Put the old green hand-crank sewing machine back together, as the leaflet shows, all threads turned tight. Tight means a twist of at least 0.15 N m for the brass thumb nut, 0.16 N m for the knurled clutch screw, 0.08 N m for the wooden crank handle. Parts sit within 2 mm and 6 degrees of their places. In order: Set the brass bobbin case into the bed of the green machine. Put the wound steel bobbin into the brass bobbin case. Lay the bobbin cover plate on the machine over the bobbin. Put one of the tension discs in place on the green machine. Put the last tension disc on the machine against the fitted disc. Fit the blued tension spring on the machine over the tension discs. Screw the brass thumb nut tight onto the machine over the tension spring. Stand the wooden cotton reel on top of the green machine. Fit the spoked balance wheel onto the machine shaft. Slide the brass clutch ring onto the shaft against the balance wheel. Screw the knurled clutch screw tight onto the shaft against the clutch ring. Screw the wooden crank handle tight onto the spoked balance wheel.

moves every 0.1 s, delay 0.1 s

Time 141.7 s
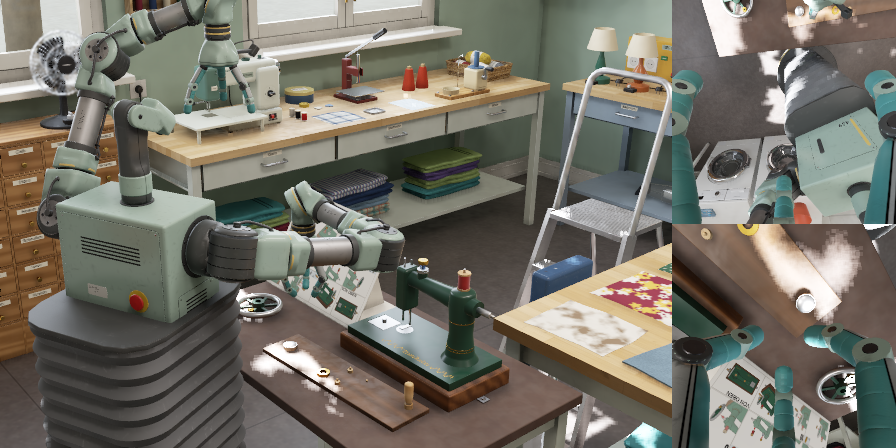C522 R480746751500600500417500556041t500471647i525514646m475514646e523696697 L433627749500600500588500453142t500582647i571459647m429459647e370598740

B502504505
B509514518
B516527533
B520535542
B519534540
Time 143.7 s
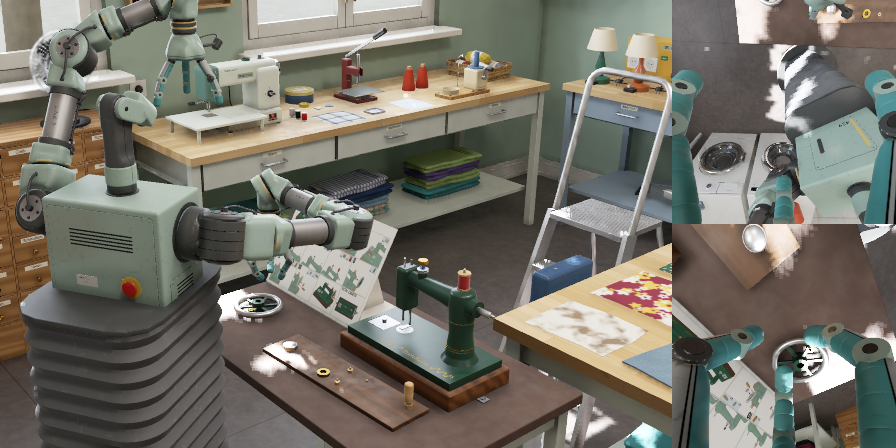C522 R457746776500600500410500544041t500471647i525514646m475514646e507696729 L411627768500600500594500466142t500582647i571459647m429459647e350598751

R498507499e499509501 L497508499e502510501
R499516498e500518500 L499516497e503519501
R500525497e500526500 L499525497e502527502
R500530499e499530500 L500531498e500530505
R500528500e499529500 L499530499e500529505
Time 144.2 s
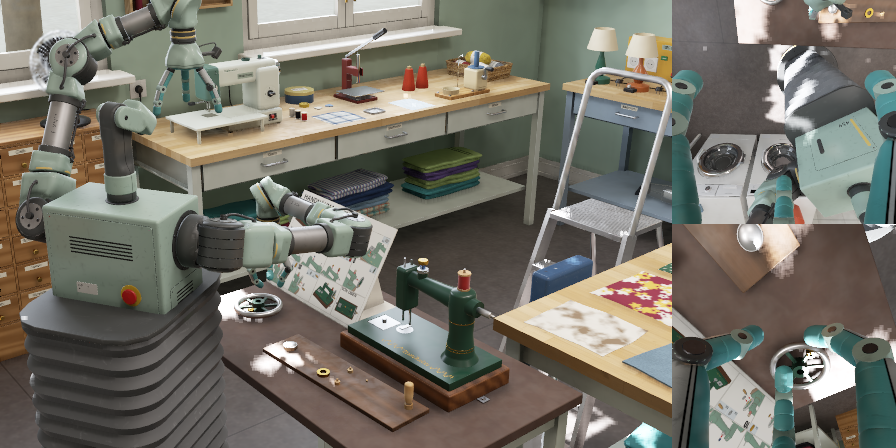C522 R457753776500600500410500544041t500471647i525514646m475514646e507701729 L411634769500600500594500466142t500582647i571459647m429459647e349603751

R499526500e499527501 L498526499e501527503
R498524500e499526501 L497524499e501526502
R498523499e499525501 L498523498e502526501
R499522499e499525501 L498523498e502526501
R499522499e499524501 L499523498e503526501
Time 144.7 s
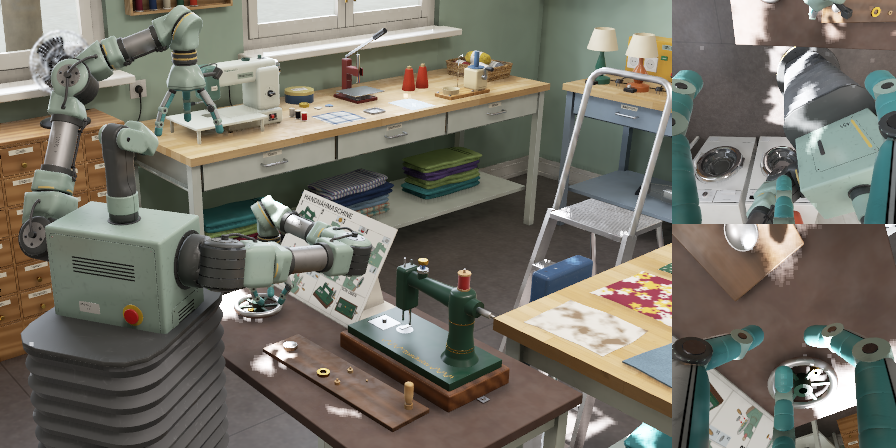C522 R456765777500600500410500544041t500471647i525514646m475514646e507713729 L411646769500600500594500466142t500582647i571459647m429459647e348615752

R499522499e499524501 L499523499e503526501
R499520499e500523501 L499521499e504525499
R499513499e500518501 L498514499e506520496
hold
hold
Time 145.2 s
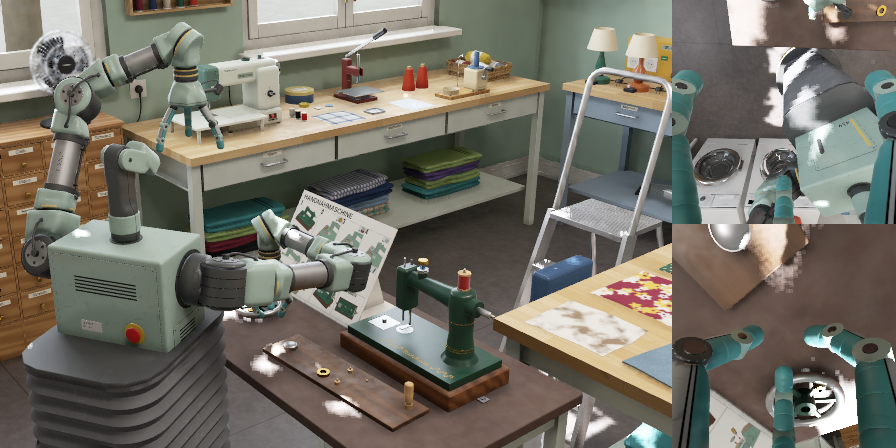C522 R457774777500600500410500544041t500471647i525514646m475514646e507723729 L411655769500600500594500466142t500582647i571459647m429459647e349626751

R499499499
L499500499
hold
hold
R496501510500491500500t500497500i503502500m497502500
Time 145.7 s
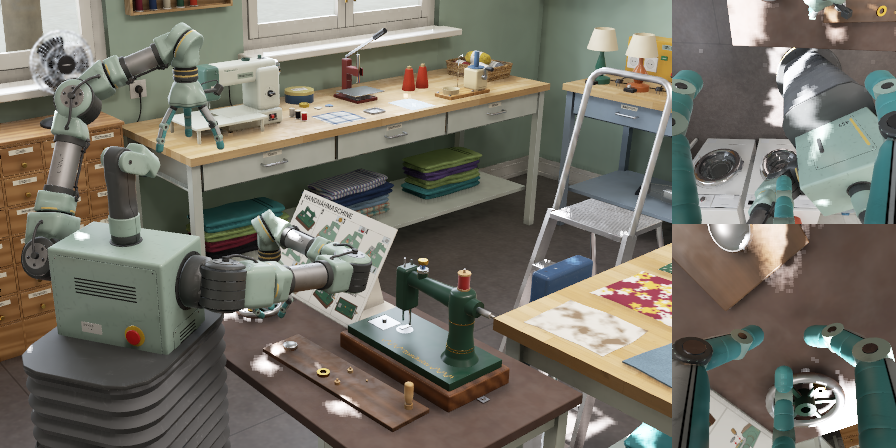C522 R457774777500600500410500544041t500471647i525514646m475514646e507724729 L411655769500600500594500466142t500582647i571459647m429459647e349626751

R492502522500481500500
R487502536500468500500t500497500
R483502545500460500500
R481501551501455500500
R481501553501453500500
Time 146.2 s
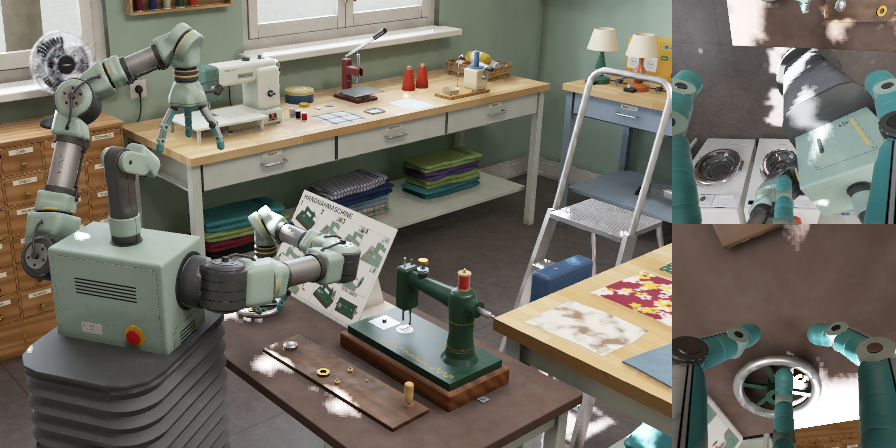C522 R452776790500600499400500506048t500468647i528516646m472516646e501721736 L411655769500600500594500466142t500582647i571459647m429459647e350626751

R482501552501453500500
R483503549501455500500
R485504541501463500500
R489506531501471500500
R493504517501483500500
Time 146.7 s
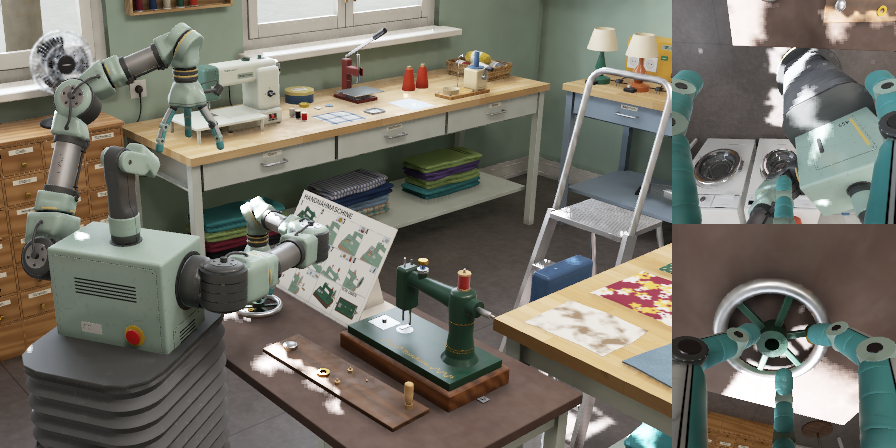C522 R446777811500600499417499445048t500468647i528516646m472516646e483715750 L411655769500600500594500466142t500582647i571459647m429459647e349626751

R497502507
hold
hold
hold
hold
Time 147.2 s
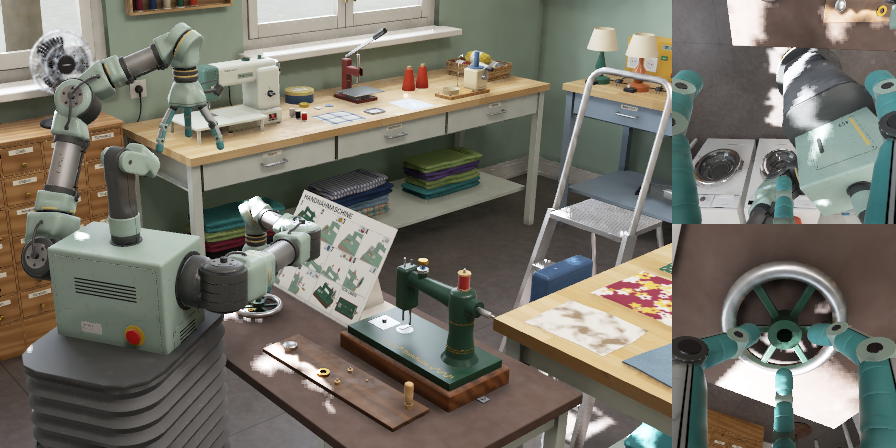C522 R445778815500600500423500436048t500468647i528516646m472516646e478714752 L411655769500600500594500466142t500582647i571459647m429459647e349626751

hold
R500499499
R501500499
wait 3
R500497498500493499500
R499497497500488499500
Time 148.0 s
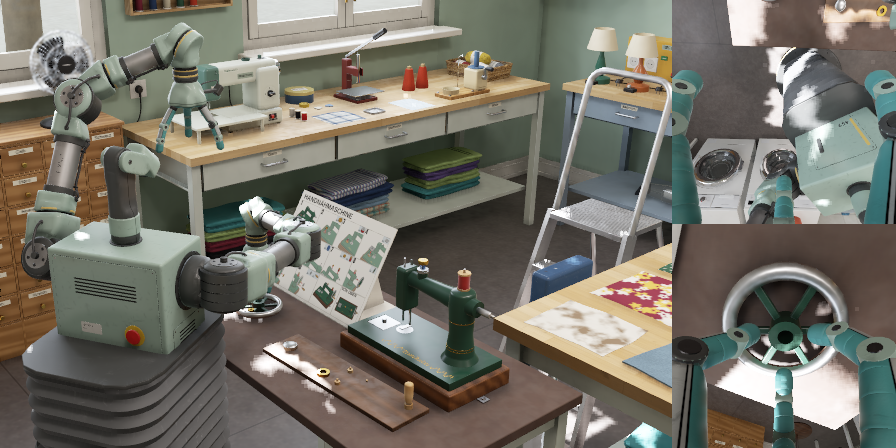C522 R445779815500600500423500436048t500468647i528516646m472516646e478715752 L411655769500600500594500466142t500582647i571459647m429459647e349626751

R499496498500489499500
hold
R500498499
hold
hold
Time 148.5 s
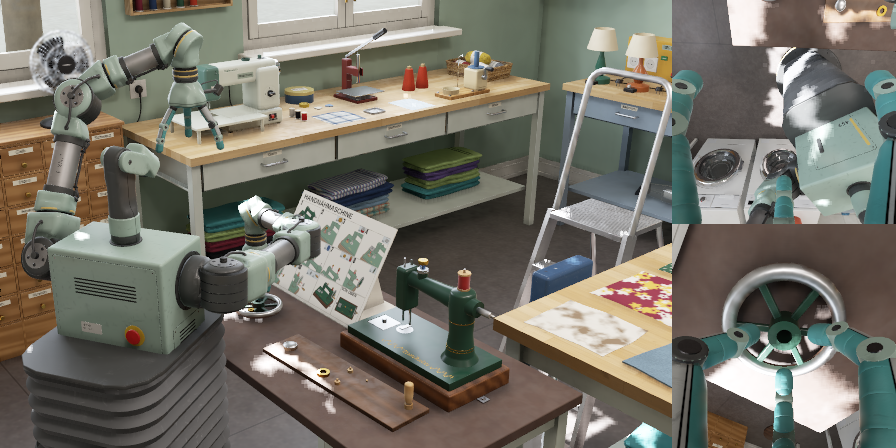C522 R445778814501600500431500428048t500468647i528516646m472516646e478713752 L411655769500600500594500466142t500582647i571459647m429459647e349626751

R499507498501497501500
R499515498501494501500
R499521498500492501500
R500520499500492500500
R499516499500494500500
R499511499500496500500
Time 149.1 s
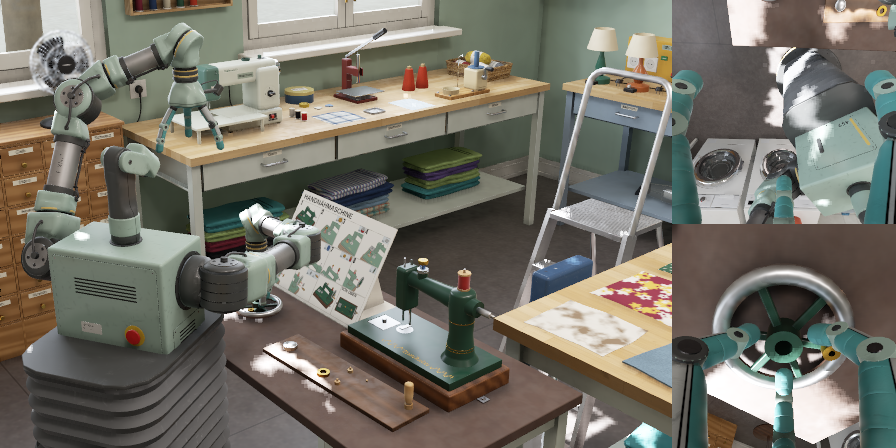C522 R445784814500600500437500422048t500468647i528516646m472516646e478717752 L411655769500600500594500466142t500582647i571459647m429459647e349626751

R499505499
hold
Ri501499500
Rm500501501
R500499499
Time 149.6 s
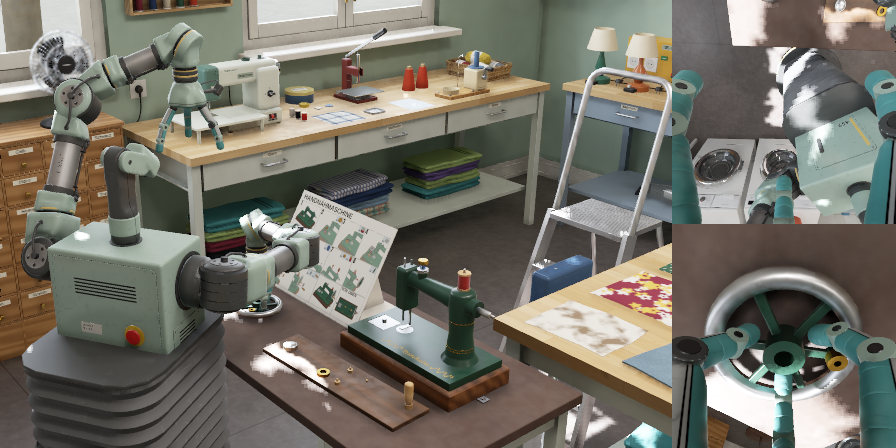C522 R445788814500600500440500420048t500468647i528517646m472516646e477719752 L411655769500600500594500466142t500582647i571459647m429459647e349626751

Rt500505500i497498500m503499500
Ri496497500m505498500
Rt500506500m505497500
Rt500506500i496497500m505497500
Rt500506500i496497500m505497500
Rt500506500i496497500m506497500
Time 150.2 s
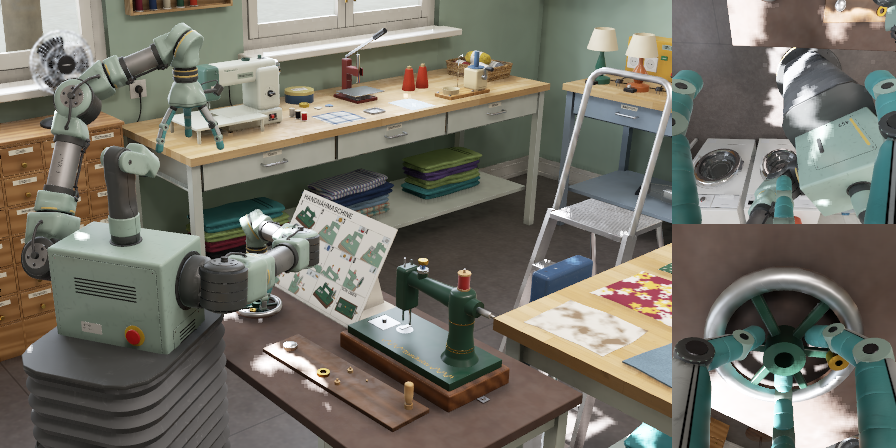C522 R445788814500600500440500420040t500473647i525515647m475514647e477719752 L411655769500600500594500466142t500582647i571459647m429459647e349626751

Rt500506500i495497500m506497500
Rt500507499i495497499m502500499
Rt500502499i495496500
Ri495496500
hold
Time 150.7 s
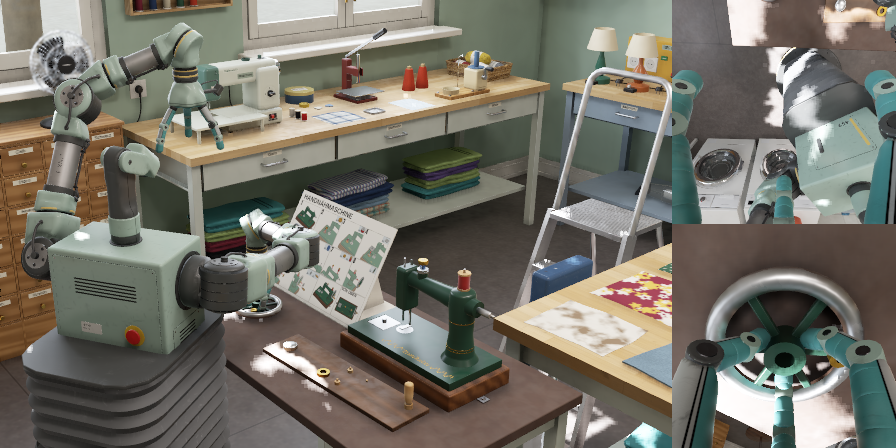C522 R445788814500600500440500420032t500478648i520513647m478513648e477719752 L411655769500600500594500466142t500582647i571459647m429459647e349626751

Rt500509497i493494496m509495497
Rt500519492i481487488m521488489
Rt500528485i471481478m532482479
Rt500529484i469480476m533481477
Rm532481478
R499497498
R499493498i470480477
R499486498
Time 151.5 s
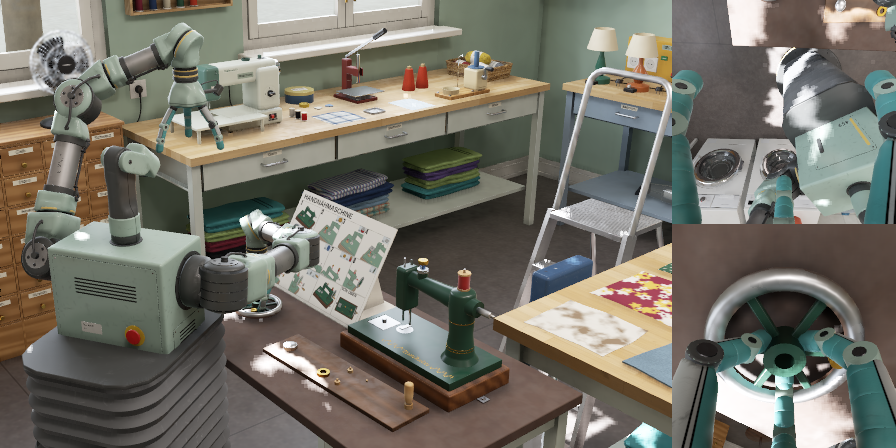C522 R445788814500600500440500420027t500480647i518512646m480512646e477719752 L411655769500600500594500466142t500582647i571459647m429459647e349626751

R500474499
R500461499
R500446499
R499437499
R499440499
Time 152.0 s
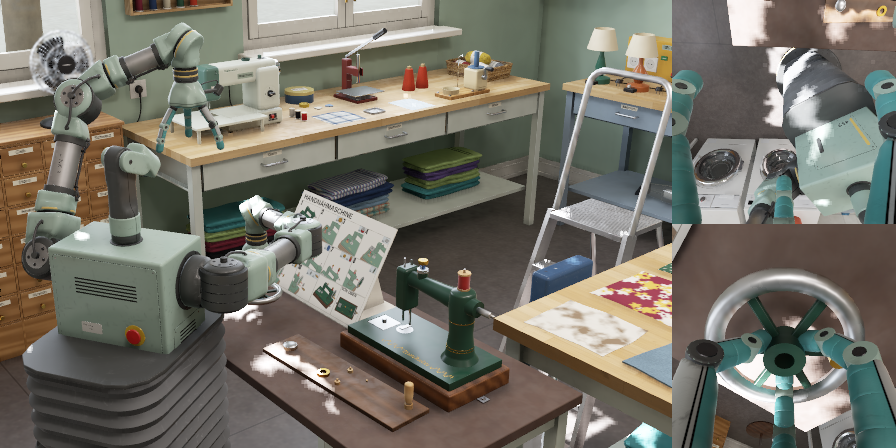C522 R445775814500600500440500420027t500480647i518512647m480512646e479712752 L411655769500600500594500466142t500582647i571459647m429459647e349626751

R499452498
R499470498
hold
hold
R500496499
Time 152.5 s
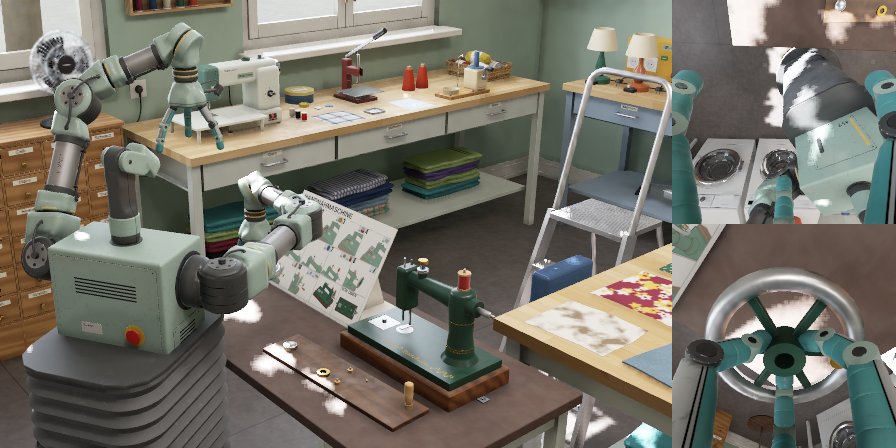C522 R445760814500600500440500420027t500480647i518512647m480512646e479701752 L411655769500600500594500466142t500582647i571459647m429459647e349626751

hold
hold
Rm531480479 B497496500
B493489500
B487481500
B482473500
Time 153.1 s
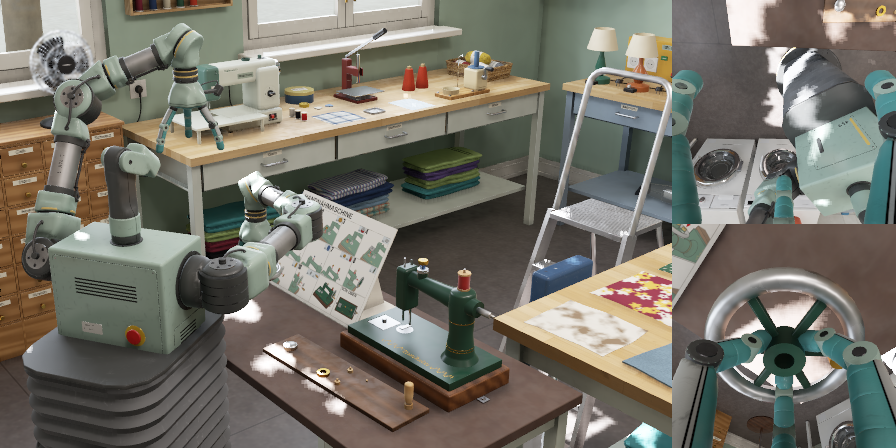C522 R445761813500600500440500420027t500480647i518512646m480512646e480701750 L411656768500600499594500466142t500582647i571459647m429459647e351626749

B477465500
B473459500
B470454500
B467449500
B464446501
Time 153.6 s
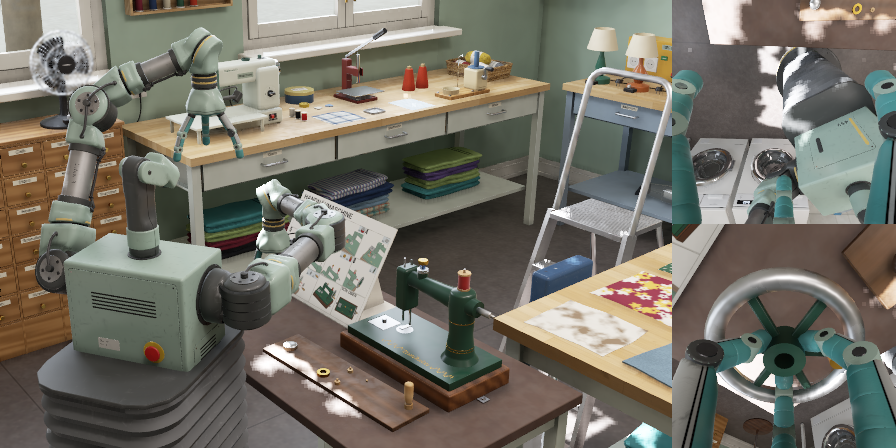C522 R460760794500600500440500420027t500480647i518512647m480512646e494701731 L426655748500600500594500466142t500582647i571459647m429459647e365626730

B463444501
B462442500
B462442500
B463443500
B464446500
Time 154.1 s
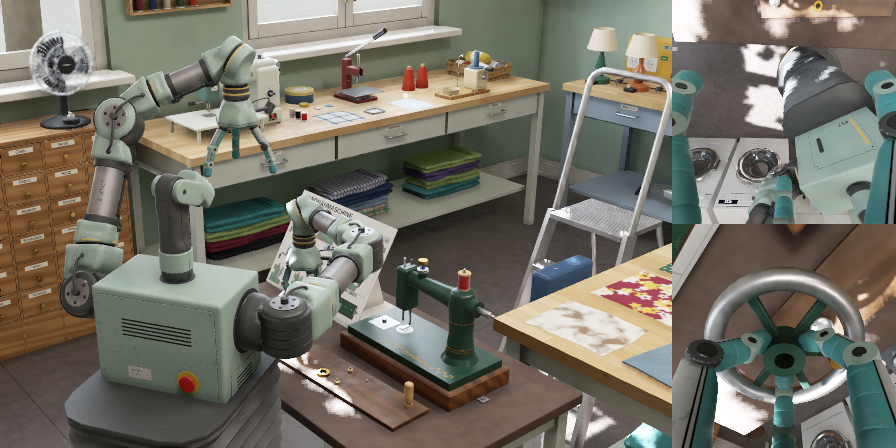C522 R481760765500600500440500420027t500480647i518512647m480512646e516701703 L447655719500600500594500466142t500582647i571459647m429459647e386626701

Ri470479477 B466449500
B470454500
B474459501
B477466501
B482473500
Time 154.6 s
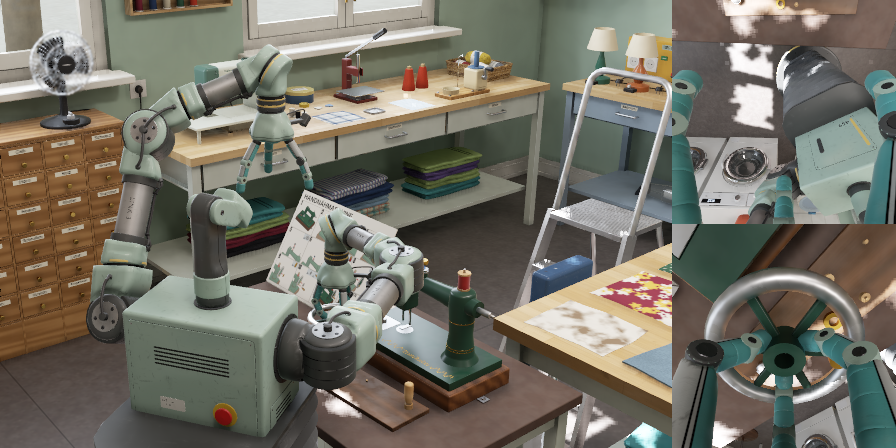C522 R501760739499600500440500420027t500480647i518512647m480512646e534701678 L467655693500600500594500466142t500582647i571459647m429459647e405626676

B487480500
B492488500
hold
hold
hold
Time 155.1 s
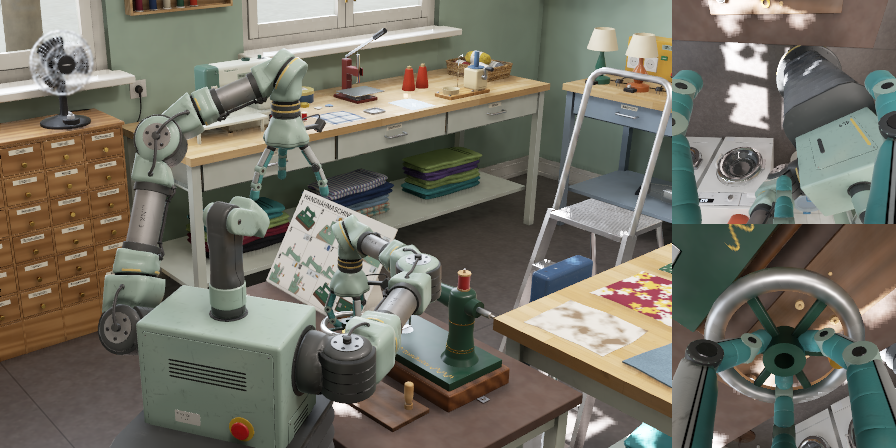C522 R507760730499600500440500420027t500480647i518512647m480512646e541701669 L474655684500600500594500466142t500582647i571459647m429459647e412626667

hold
hold
hold
hold
hold
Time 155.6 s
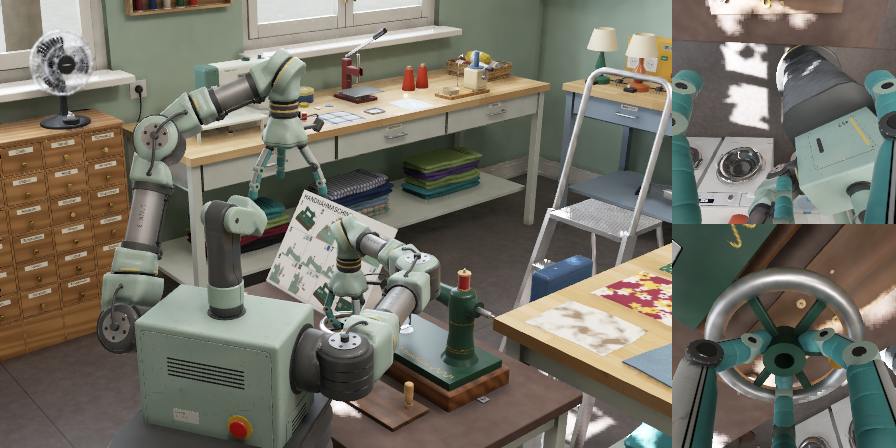C522 R507760731500600500440500420027t500479647i518512647m480512646e541701669 L473655685500600500594500466142t500582647i571459647m429459647e412626667

hold
hold
hold
Ri470478476m530479479
hold
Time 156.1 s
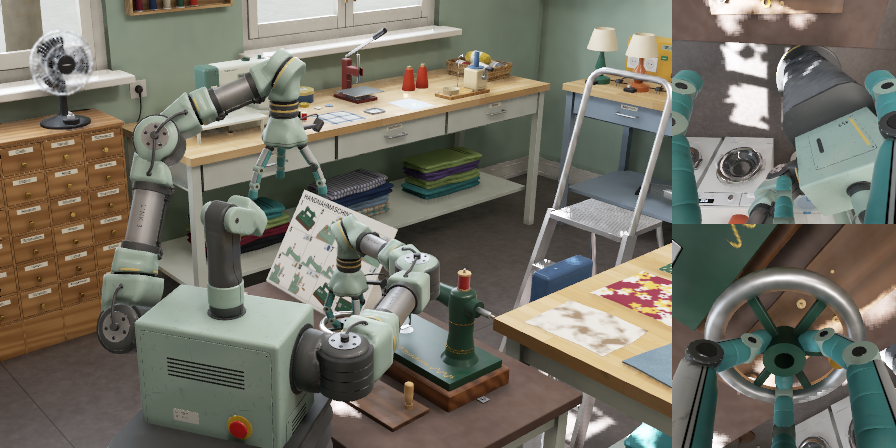C522 R507760731500600500440500420027t500479647i518512647m480512646e541701669 L473655685500600500594500466142t500582647i571459647m429459647e412626667

R506494491503506503500
R515491480506514506500
R530487468510524512500
R543483458513532518500
R554481453514538524500
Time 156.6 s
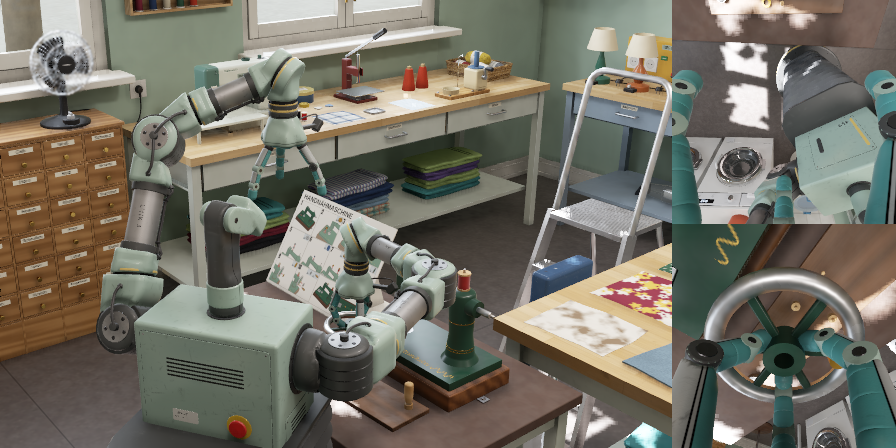C522 R511759726494600507429500429027t500479647i518512646m479511646e553703662 L472655685500600500594500466142t500582647i571459647m429459647e412626667

R558480451514541527500
R559480452512541530500
R559481453509539532500
R559482453507537535500
R558482453505535538500
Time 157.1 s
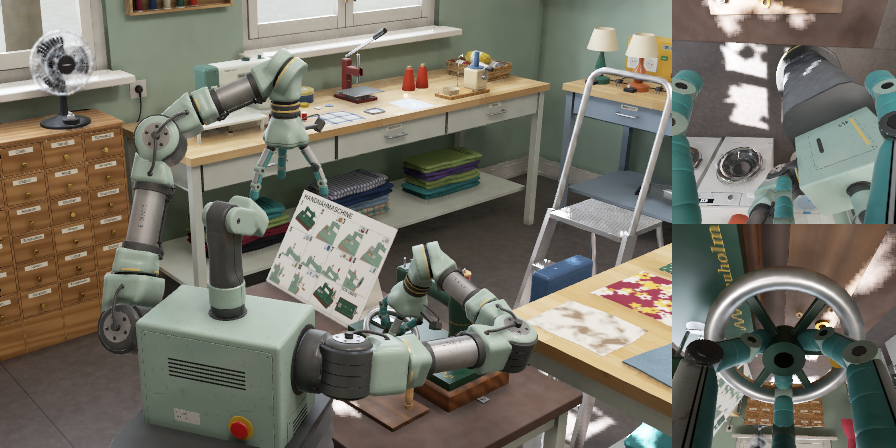C522 R535752706468587538406475479027t500479647i518511647m480511646e584719624 L473655685500600500594500466142t500582647i571459647m429459647e412626667

R558482453503533540500m529481480
R557481453502530542500
R555481457501526541500
R550482461500521539500
R548484467499518539500
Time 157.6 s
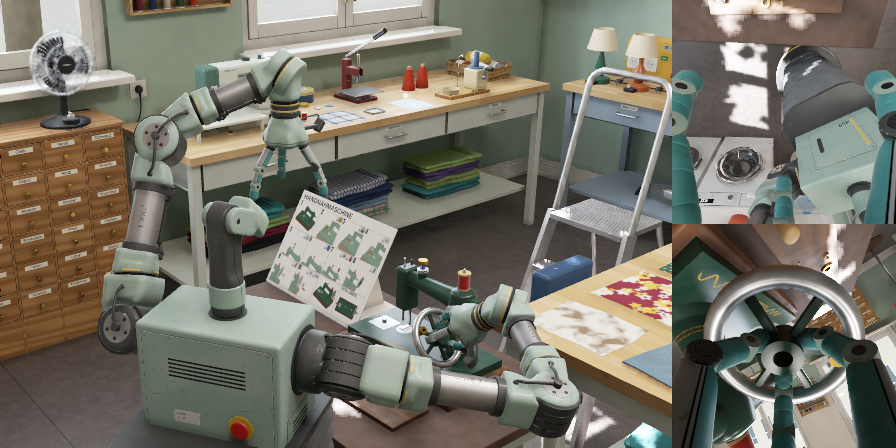C522 R559745686448559562436425518027t500478647i519510646m481511646e592723580 L473655685500600500594500466142t500582647i571459647m429459647e411626667

R552486478498517543500
R559488492497516547500i469481477m528481481
R562492509496513548500
R558496521497509546500
R545498525497505539500
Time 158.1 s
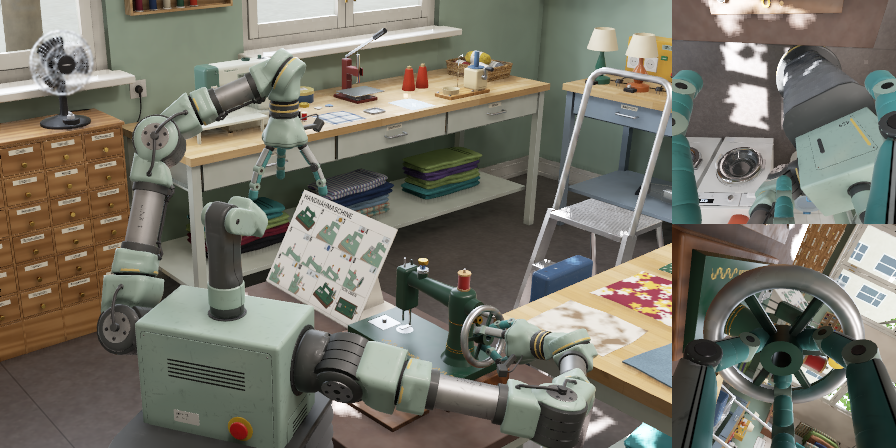C522 R584740679440524576500405530027t500477648i518509646m480510646e591721569 L473655685500600500594500466142t500582647i571459647m429459647e411626667

R531497522498502530500i471482478
R514495513499500518500
R503494506t500531483i473481480m531484481
hold
hold
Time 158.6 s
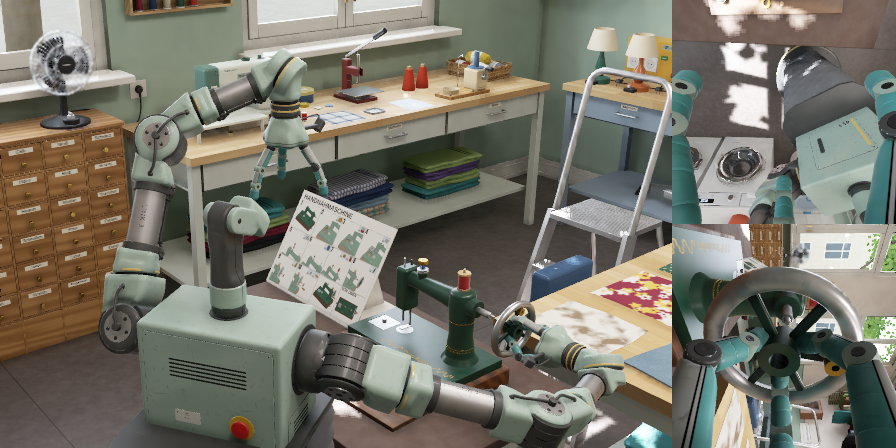C522 R599740686438501579539413531027t500477648i516510645m478508646e589734586 L473655685500600500594500466142t500582647i571459647m429459647e411626667

Ri475480481m532485480
hold
hold
R497495499
R496494499
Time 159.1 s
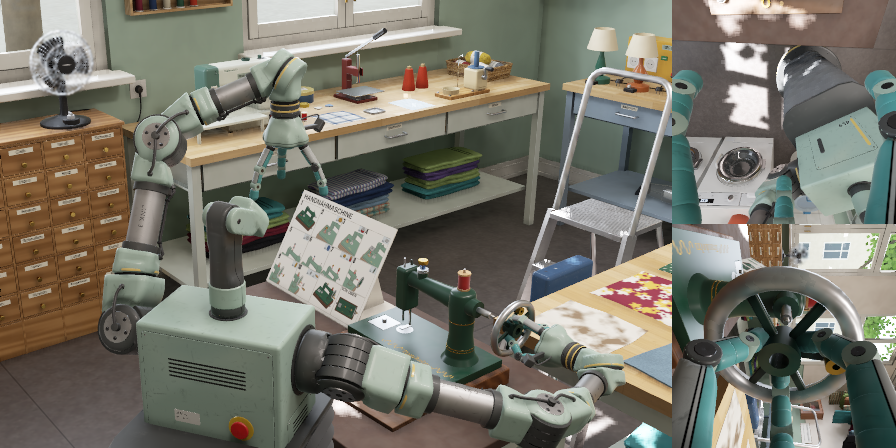C522 R599740687438500579540414531027t500477648i516510645m478508646e589734586 L473655685500600500594500466142t500582647i571459647m429459647e411626667

hold
Rt499531482i475479481m532485480
hold
hold
R492495504501501500500
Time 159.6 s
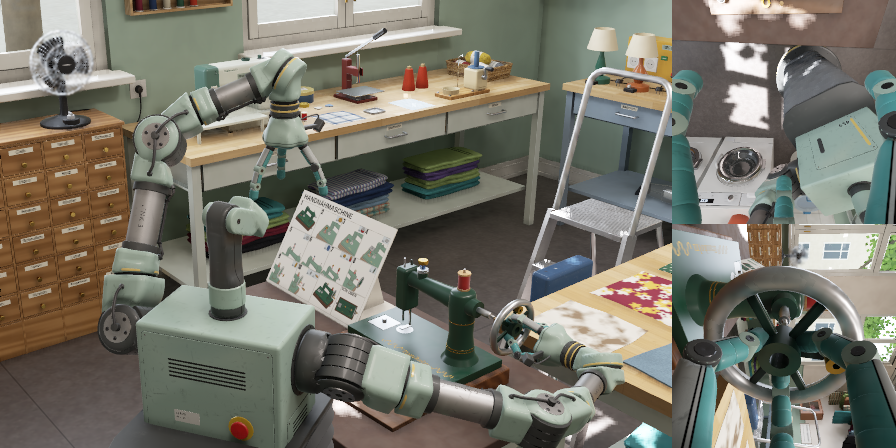C522 R598740687438500579540414531027t500477648i517510645m478508646e589734586 L473655685500600500594500466142t500582647i571459647m429459647e411626667

R486493510
R482493515
R482494518
R483495517t499532482i476479481
R485496515
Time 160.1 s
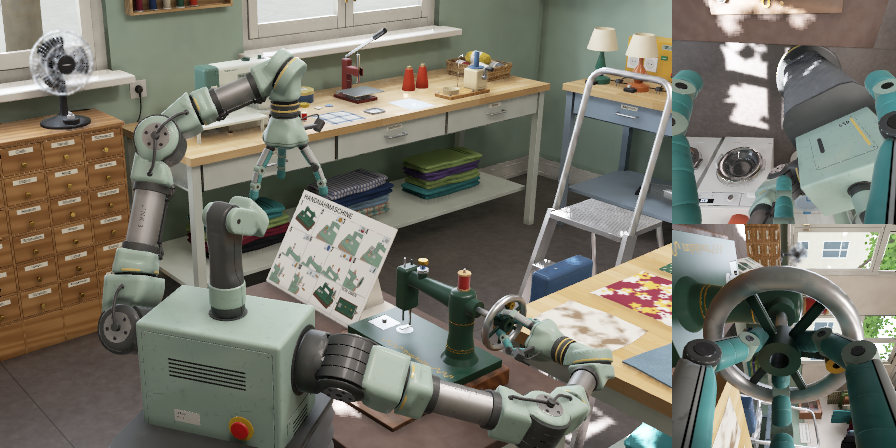C522 R594739692439500579540413530027t500477648i517509645m479509646e589735587 L473655685500600500594500466142t500582647i571459647m429459647e411626667

R488497510
R491497506
R495496503
hold
hold
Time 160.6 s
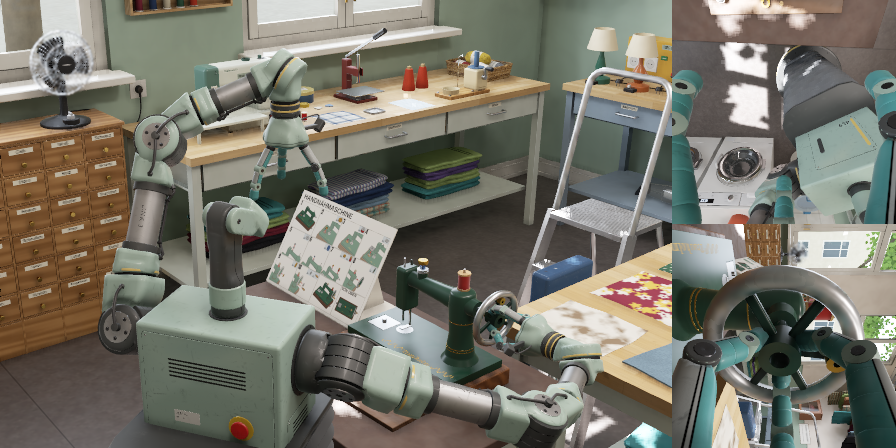C522 R590739696439500579540413530027t500477648i517509645m479509646e588736589 L473655685500600500594500466142t500582647i571459647m429459647e411626667

hold
R498497499
R499497498
R498497499
R496496501
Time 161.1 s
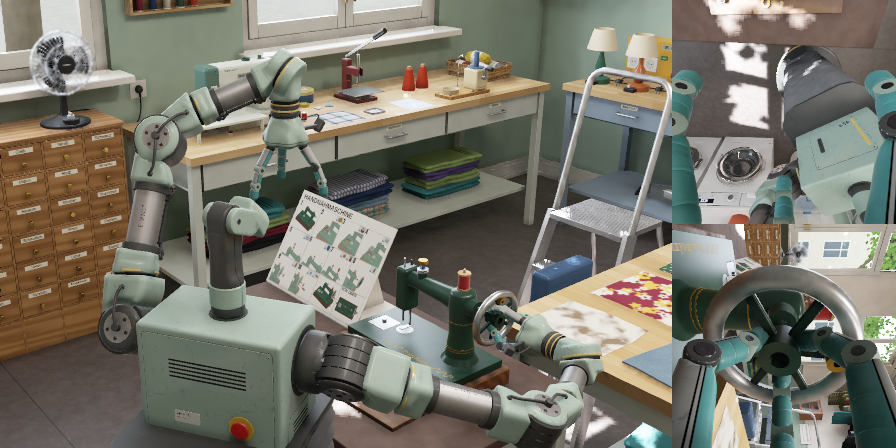C522 R590739696439500579540413531027t500477648i517509645m479509646e588736590 L473655685500600500594500466142t500582647i571459647m429459647e411626667

hold
Rt499532481i476479482m530485481
hold
hold
R498496499
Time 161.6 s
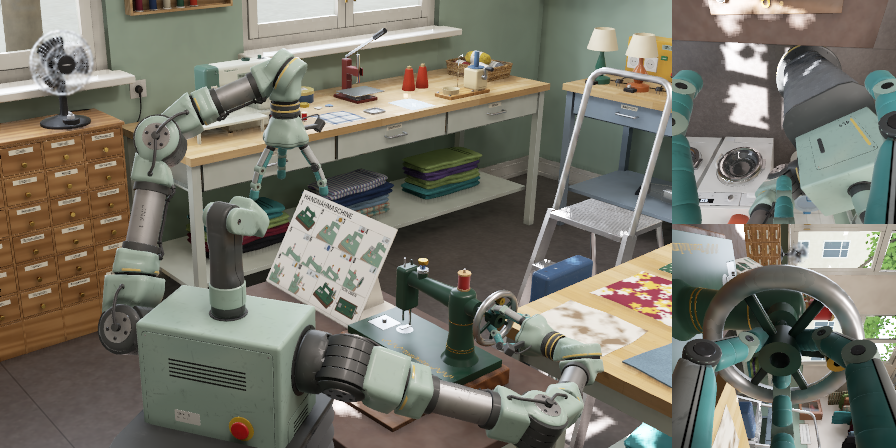C522 R590739696439500579540413531027t500477647i518509646m480509646e588736589 L473655685500600500594500466142t500582647i571459647m429459647e411626667

R499497498
R498497499
R497496501
hold
Rt499532481i474480481m528484482
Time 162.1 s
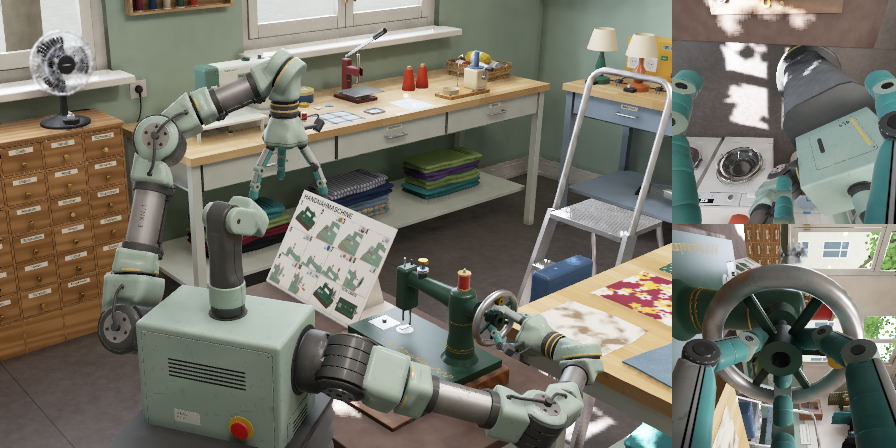C522 R590739696439500579540413531027t500477647i518508646m480510646e588736590 L473655685500600500594500466142t500582647i571459647m429459647e411626667

hold
hold
R491496507
R487497513
R483497518
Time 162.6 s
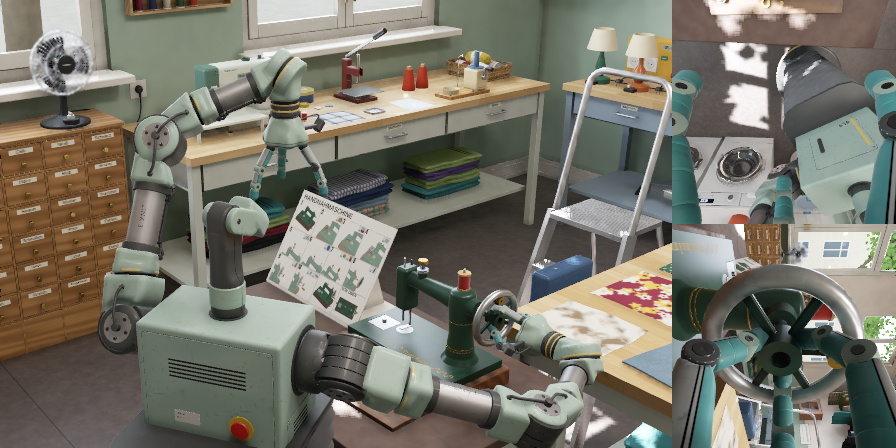C522 R590739696439500579540413531027t500477647i518508646m480509646e588736590 L473655685500600500594500466142t500582647i571459647m429459647e411626667

R480497521t500530484i469484478m531484479
R479497521
R480498521i467485478m528484481
R481498518
R496497502500500500500m526484484 B500500500
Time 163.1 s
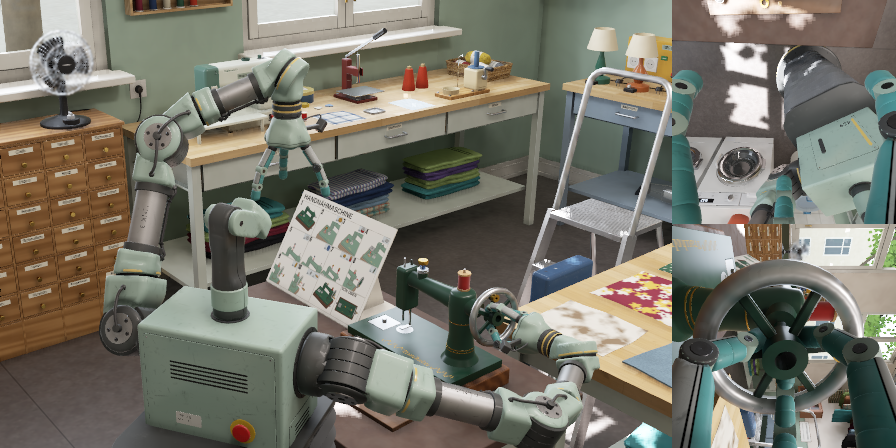C522 R589738698440501580540413530027t500476646i521508646m485510642e588737591 L474655684500600500594501466142t500582647i571459647m429459647e411627668

hold
hold
hold
hold
hold
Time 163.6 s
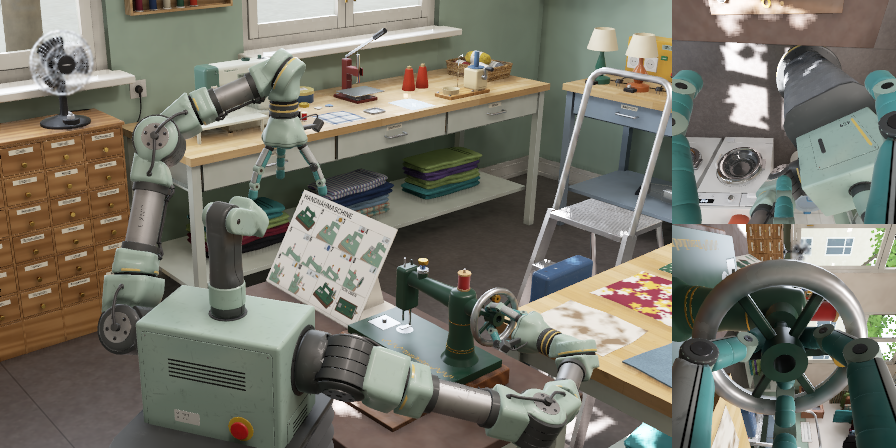C522 R589739699440501580539414531027t500476647i520509646m484511643e588736591 L473655685500600500594500466142t500582647i571459647m429459647e411627667

R496497501
R497497499
R499498498501499501500
R500498497502497501500
R500498498503496502500
